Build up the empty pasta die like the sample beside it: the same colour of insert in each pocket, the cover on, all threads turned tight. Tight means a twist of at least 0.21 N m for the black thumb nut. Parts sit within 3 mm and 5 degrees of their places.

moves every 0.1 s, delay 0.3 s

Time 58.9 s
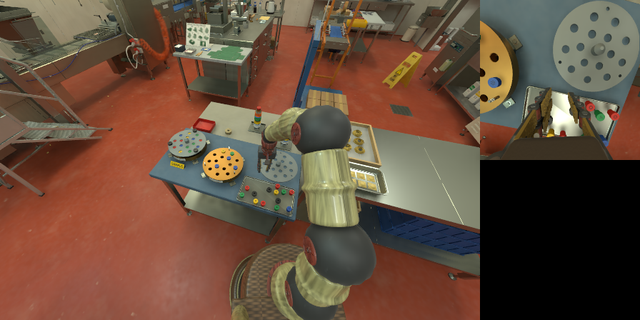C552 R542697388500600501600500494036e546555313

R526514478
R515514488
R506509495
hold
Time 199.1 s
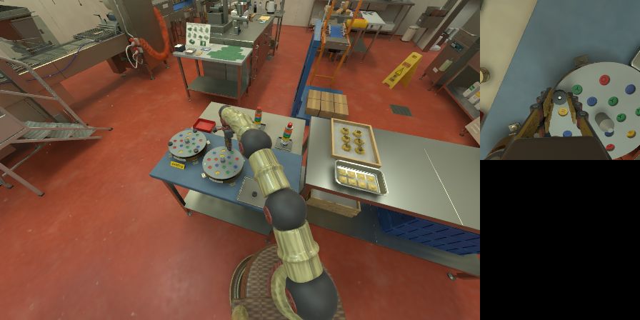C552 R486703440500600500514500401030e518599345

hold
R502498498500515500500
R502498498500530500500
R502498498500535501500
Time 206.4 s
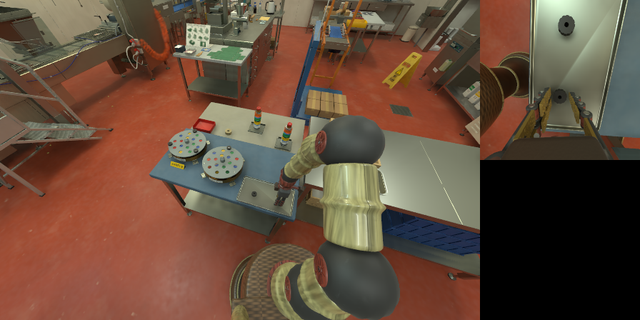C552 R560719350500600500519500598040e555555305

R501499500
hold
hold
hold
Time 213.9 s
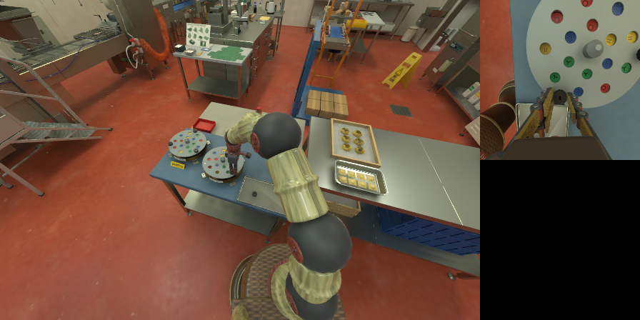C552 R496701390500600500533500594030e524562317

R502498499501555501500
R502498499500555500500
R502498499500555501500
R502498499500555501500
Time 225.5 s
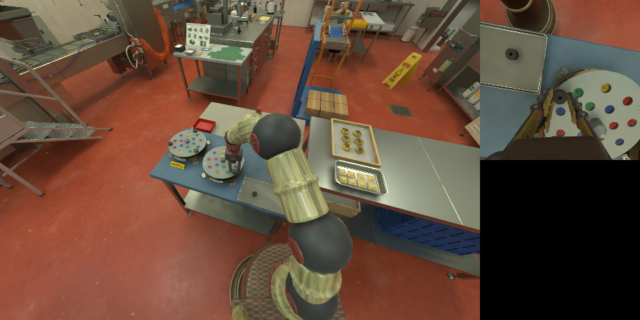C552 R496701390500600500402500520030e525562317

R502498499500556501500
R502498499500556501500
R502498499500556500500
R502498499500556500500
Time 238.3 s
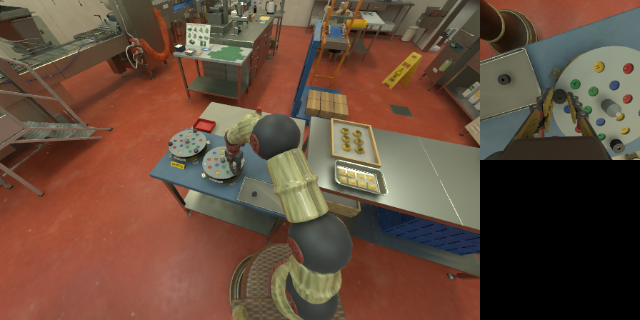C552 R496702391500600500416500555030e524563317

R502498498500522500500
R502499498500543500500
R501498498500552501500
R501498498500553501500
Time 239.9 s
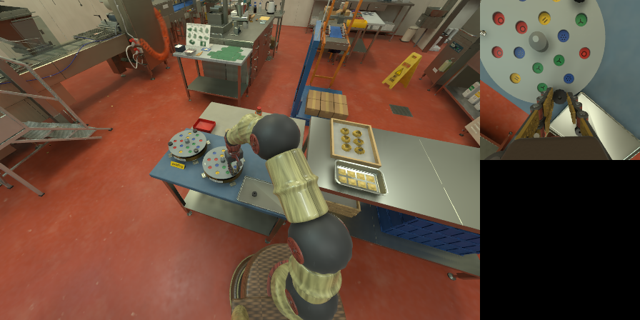C552 R496702390500600500595500533030e524563317

R502498500500552501500
R502498500500553500500
R502498499500553500500
R502498499501553500500
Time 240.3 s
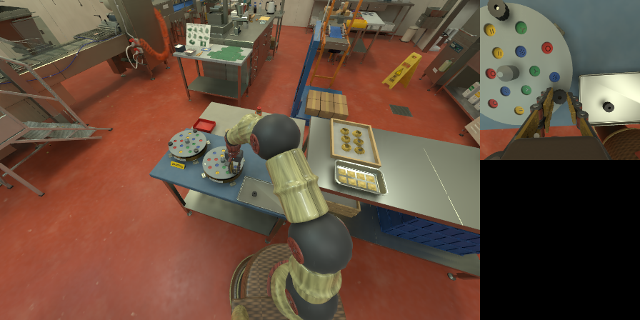C552 R496702390500600500591500458030e524563317

R502498499501553500500
R502498499500549500500
R502498500500531500500
hold
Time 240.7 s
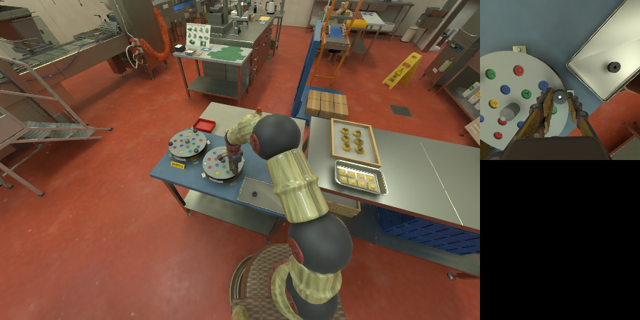C552 R496702390500600500536500407030e525563317

R502499499501503500500
hold
hold
R502499499500511500500
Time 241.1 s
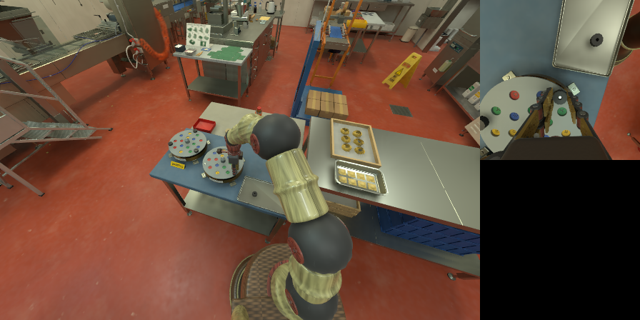C552 R496702391500600500490500400030e525563317

R502499499500521500500
R501499499501525500500
R501498500501525500500
R502498500500516500500
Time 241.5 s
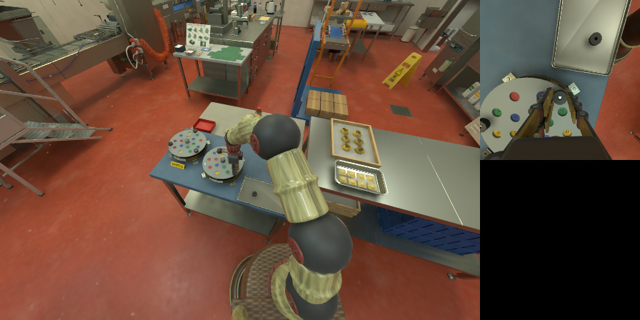C552 R496702391500600500484500401030e524563318

R502498500500506500500
hold
hold
R502498499501510500500
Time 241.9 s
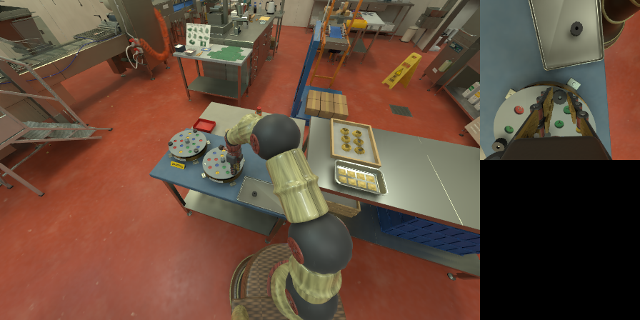C552 R496702391500600500454500411030e524563317

R502498499501520500500
R502498499500524500500
R502498499500523500510
R502498500500516500509
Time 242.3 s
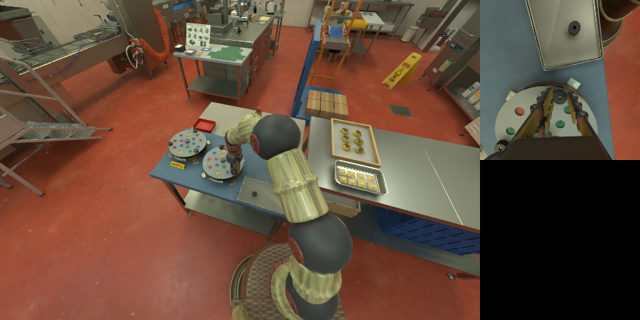C552 R496702391500600500449500414030e525563317

R502498500500509500500
hold
hold
hold
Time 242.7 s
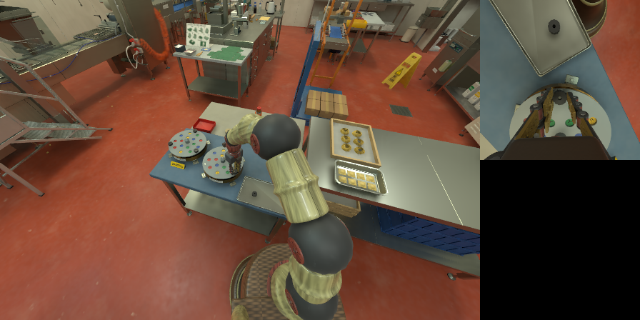C552 R496702390500600500426500433030e525563317

hold
hold
hold
R501498499500478500500
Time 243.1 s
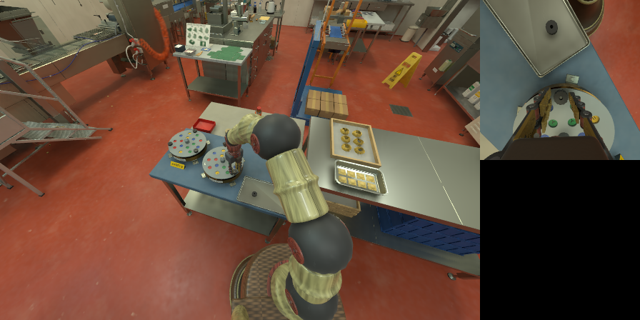C552 R496702390500600500424500435039e524563317

R501497499500454500500
R501496499501445500500
R501495499501445500500
R501495499500445499500
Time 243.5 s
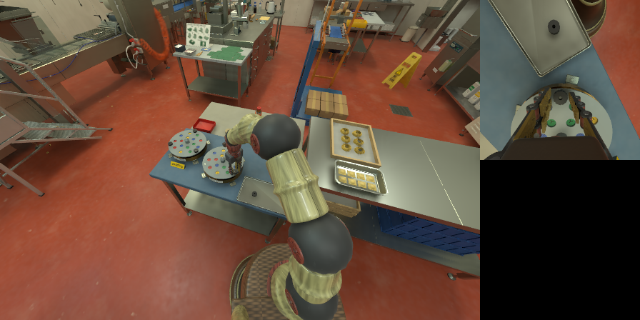C552 R496702390500600500432500426039e524563317

R501496499500444499500
R501497499500444500500
R501496499500445500500
R501495499500445499500
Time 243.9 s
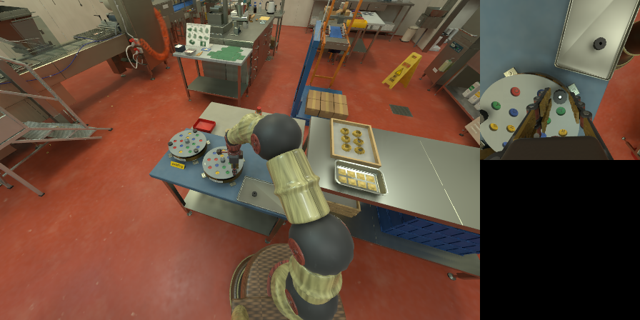C552 R496701391500600500508500400039e524562317

R501496499500444499500
R501496499500444500500
R501496499500445500500
R501496499500445500500
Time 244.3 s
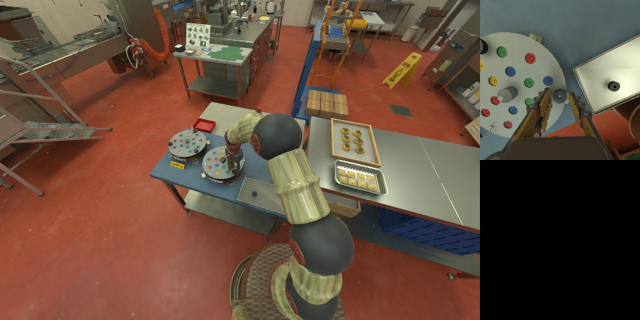C552 R496700390500600500580500439039e524562316

R501496499500444499500
R501496499500444499500
R502496497500448500500
R508495492500464500500
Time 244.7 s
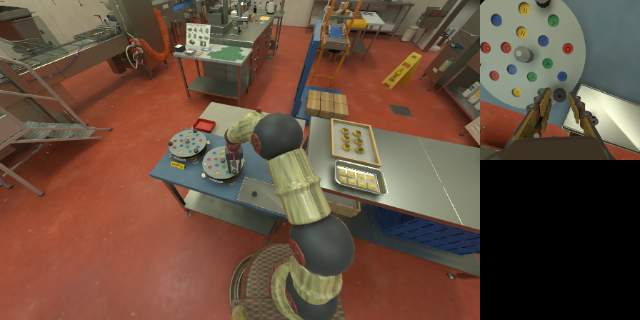C552 R496699391500600500598500518039e525561316

R516493484500481500500
R524493475500487500500
R530494469500486500500
R533497467500484500500
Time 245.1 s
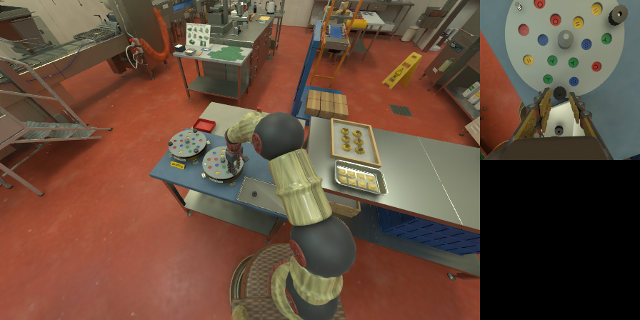C552 R498698389500600500562500578039e526560314

R533498467500483500500
R533503466500483499500
R532508467500484499500
R528518471499486499500
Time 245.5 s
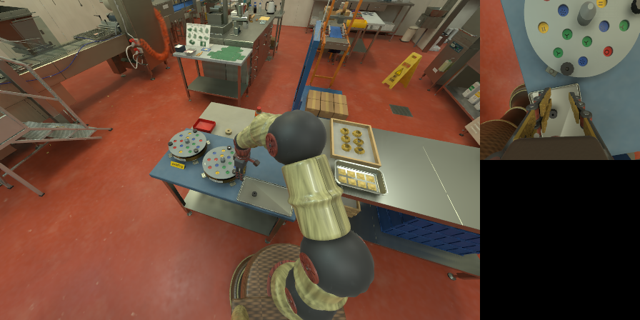C552 R509696378499600500543500590039e532553306

R522525478499489499500
R513525487499494499500
R505519495500497500500
R502509498
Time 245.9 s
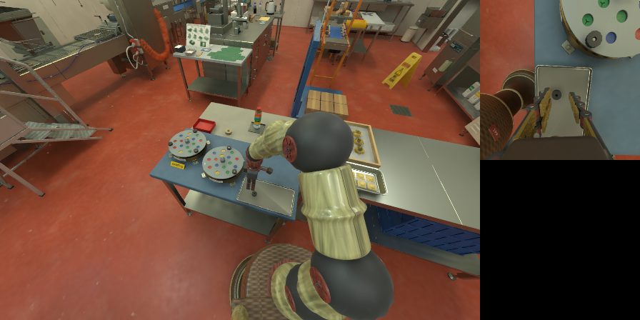C552 R521701364500600501520500598039e537550301

hold
R501498498
hold
R501500499
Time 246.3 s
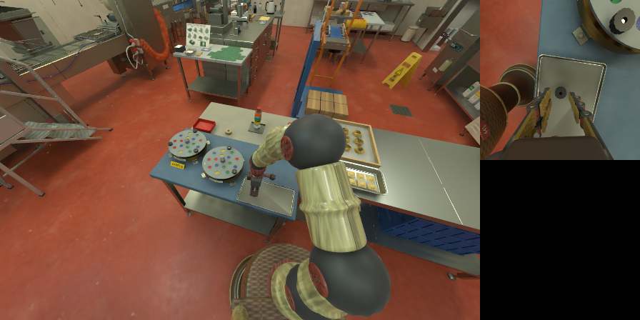C552 R525710361500600500514500599039e538553304

R503506500
R504513500
R504516500
R502514500
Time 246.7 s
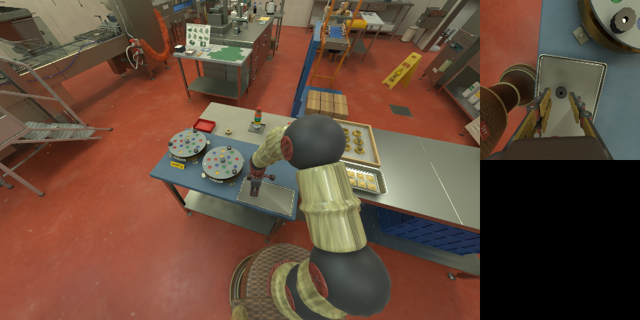C552 R525710361500600500514500599039e538553304

R501511499
R501509499
R501505499
hold
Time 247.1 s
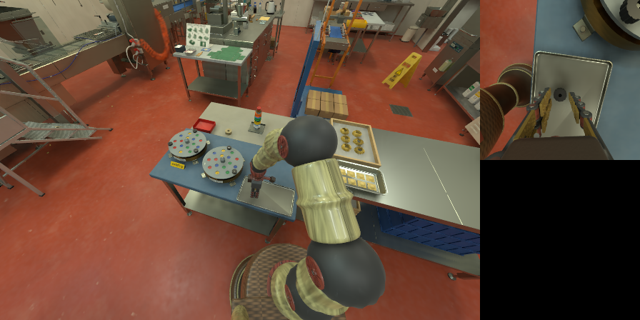C552 R526716361500600500514500599039e537558308

R501498499
R501498498500500500481
R501499499
hold
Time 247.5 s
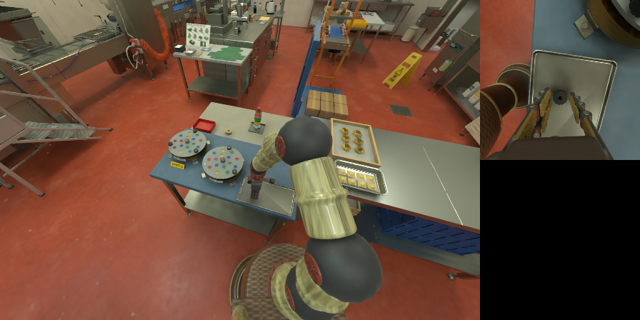C552 R526719361500600500514500599039e537559310

hold
hold
hold
hold
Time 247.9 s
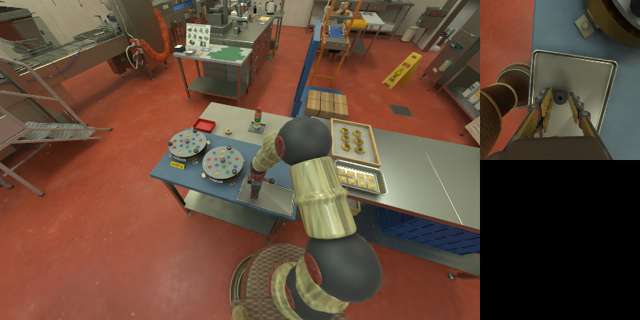C552 R526720361500600500514500599032e537559311

hold
hold
hold
R500486499
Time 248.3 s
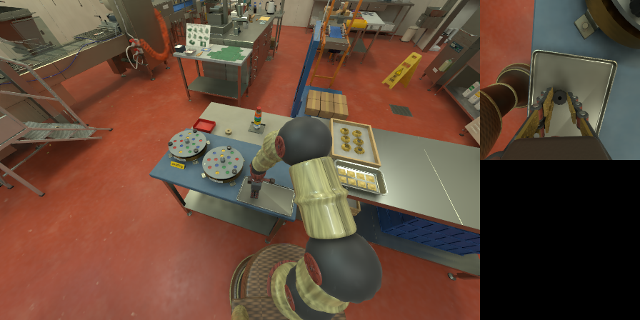C552 R526720361500600500514500599030e537559310

R499472500500499500500
R494458503500497500500
R488452506500495500500
R480451511500492500500
R473456516500488500500
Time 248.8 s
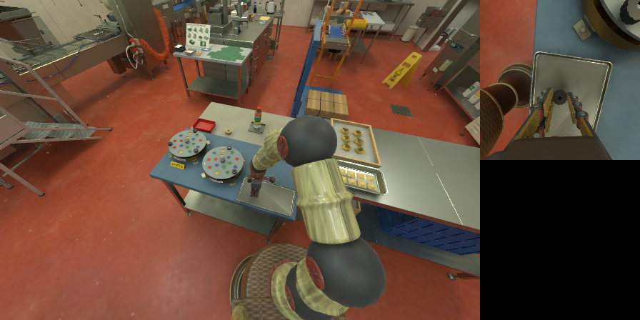C552 R526714361500600500514500599029e537556307

R466464520499485500500
R461471522499483500500
R458478523500482500500
R457483523500482501500
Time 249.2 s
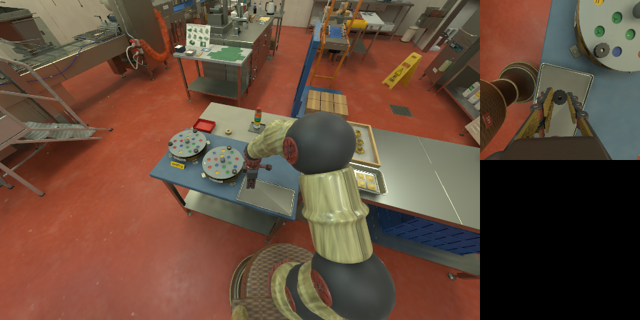C552 R517695366500600501502499600029e536548298

R457488523500482501500
R458492524501482501500
R457495524501481501500
R457497524501481501500
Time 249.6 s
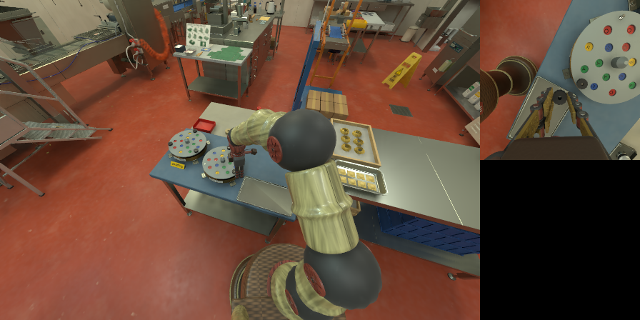C552 R499685376501600499476501597029e529549301

R457498523501482501500
R458499523501482501500
R458499523500481501500
R458499524500482501500
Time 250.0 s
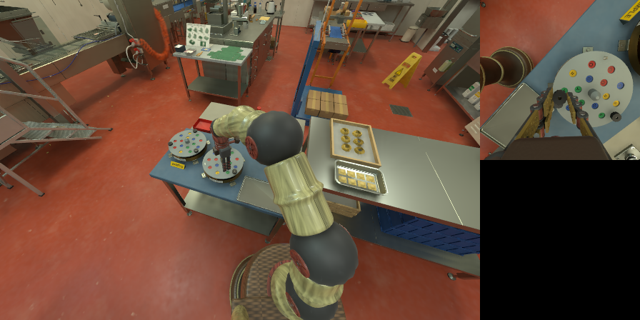C552 R481683387501600500449501586029e520556309

R458500523501482501500
R461501521501483501500
R470502515501487501500
R481502510501492501500
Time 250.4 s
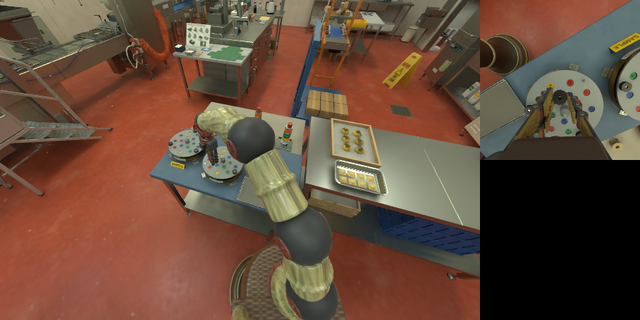C552 R462683398501600499428501569029e509566318

R492500505501496501500
hold
hold
hold
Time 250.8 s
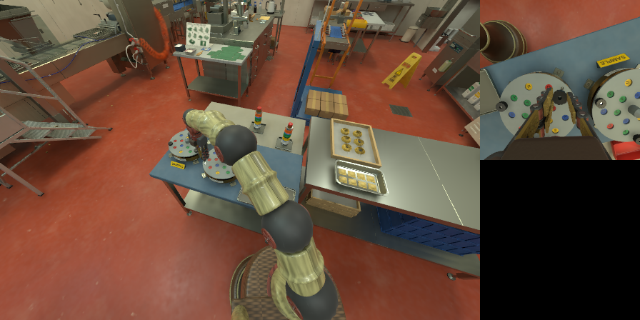C552 R449685405501600500415501553029e502576323

R501510499
R502520500
R503525500
R503520500
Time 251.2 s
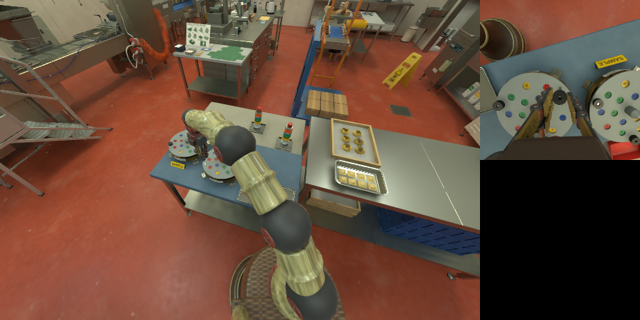C552 R448685406500600500415500552029e501577324

R502516499
R502512498
R501506498
R501500499
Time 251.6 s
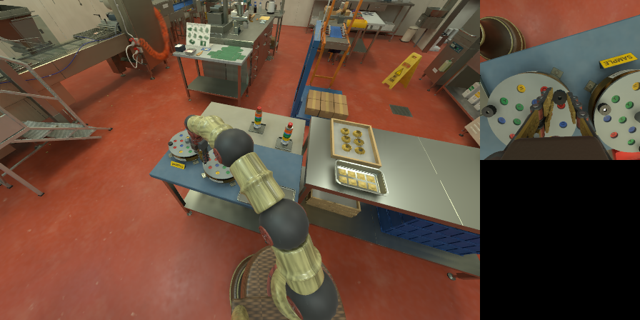C552 R448695406500600500415500552029e501581326

hold
hold
hold
hold
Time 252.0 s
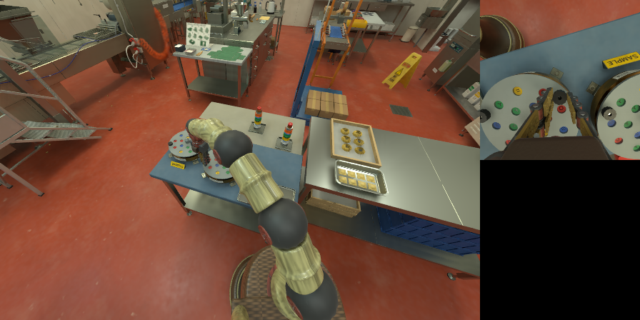C552 R448698406500600500415500552029e500583326

hold
R502497499
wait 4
R501499498
R500501498
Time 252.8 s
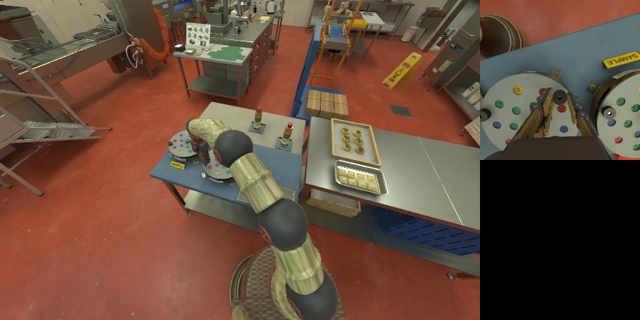C552 R449698407500600500415500552029e500583326

R500502499
R501503499
R502503499
R502504498
hold
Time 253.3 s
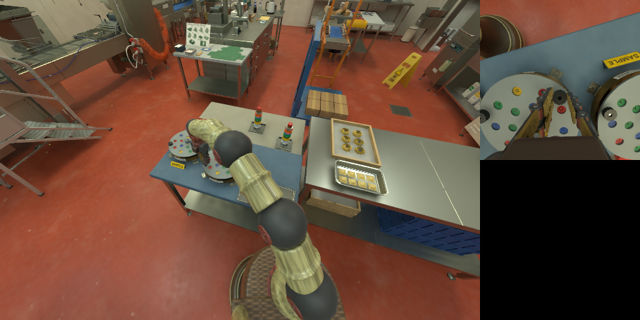C552 R448699407500600500415500552029e500583327

hold
R501500498500522500500
R501500498500545500500
R502500498500554501500
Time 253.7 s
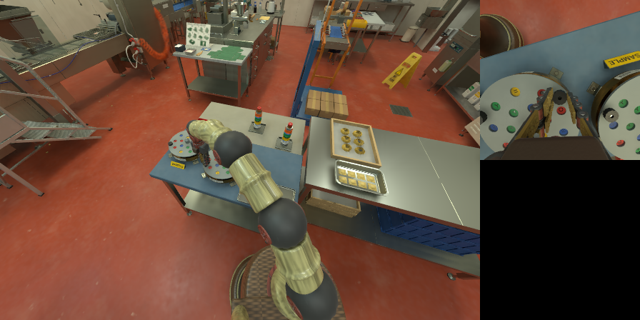C552 R448701407500600500415500552029e500584327

R502500498500555501500
R502500497500556501500
R501500497500556501500
R501500497500555501500
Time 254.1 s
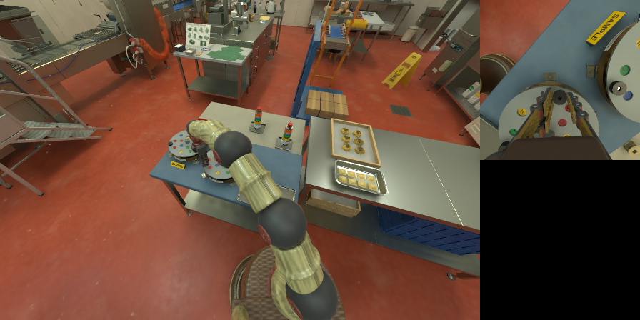C552 R448701407500600500462500592029e500584327

R501499497500555501500
R501499497500555501500
R501499497500555501500
R501499497499555501500
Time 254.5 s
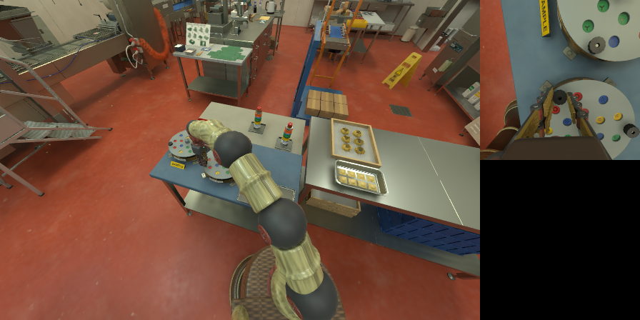C552 R448701407500600500542499591029e499584327

R501499497499556501500
R501499497500556501500
R501499498500555501500
R501499498500555502500
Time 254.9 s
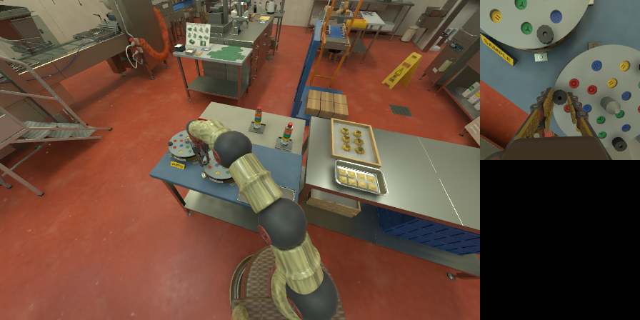C552 R448701407501600500595499532029e499584327

R501499498500555502500
R501499498500555501500
R501499498500555501500
R501499498500555501500
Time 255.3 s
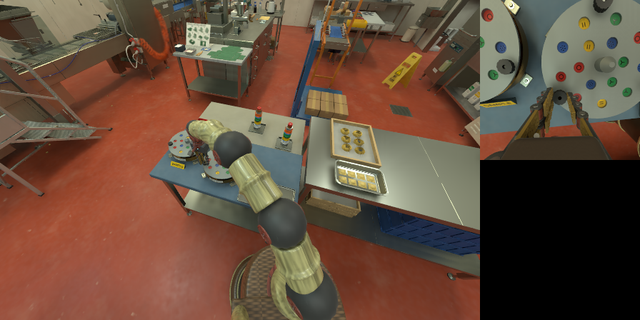C552 R449701407501600500588500452029e499584327

R501499498500555501500
R501499498501555501500
R501499498501554501510
R501499498500554501500
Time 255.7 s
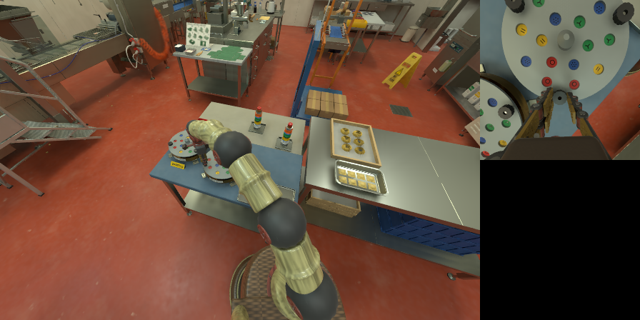C552 R448701407501600500524500403029e499585327

R502499498500547501500
R502499498501509500500
R501498499501468500500
R500496500500449500500
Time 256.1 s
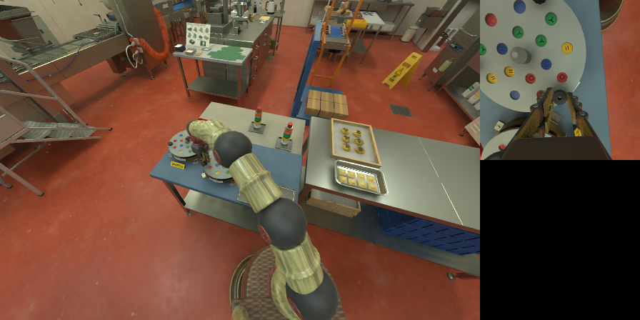C552 R448701407500600500447500415030e500584327

R501497500500445500500
R501498499500444500500
R502498499500444499500
R501497499500445499500
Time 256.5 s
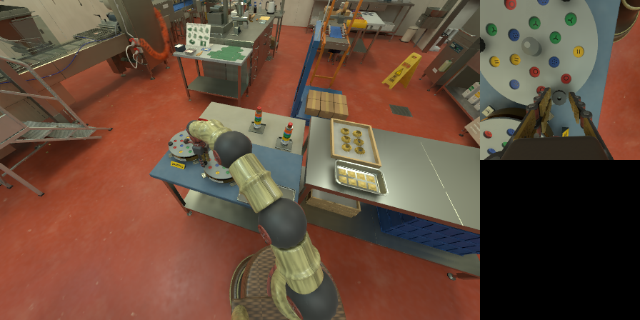C552 R448701407500600500488500401040e500584327

R501498499500445500500
R501499498500445500500
R502498498500445500500
R501497499500445500500
